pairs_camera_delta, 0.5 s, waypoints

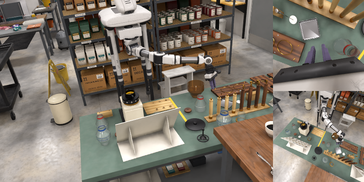R 602 -33 1904, 30 90 31, -66 43 -61, 22. Base. Camera 1117, -12 -87 -48

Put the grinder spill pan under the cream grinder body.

position x=+0 y=+0 z=+0 | base forward=-8 left=+78 turn_left=+0.0
